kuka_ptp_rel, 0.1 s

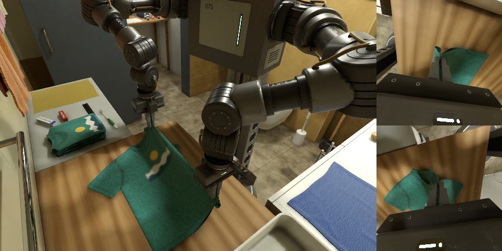R joints 97 9 -117 112 -63 -3 111, 430 -82 996, 0 0 -100, -98 17 0, 4. L joints 94 40 -114 105 -69 -3 54, 496 301 996, 0 0 -100, 99 -17 0, 4. Torso joints 874. Base. Camera 799 502 1513, -56 -56 -62, -71 70 0

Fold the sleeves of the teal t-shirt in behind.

R: PTP_REL {A1 1.11, A2 0.61, A3 0.39, A4 -0.22, A5 -0.22, A6 1.33, A7 -2.01}
R: GRIP(5.9)
L: PTP_REL {A1 0.88, A2 0.32, A3 0.63, A4 1.33, A5 -0.89, A6 0.44, A7 2.51}
L: GRIP(6.0)
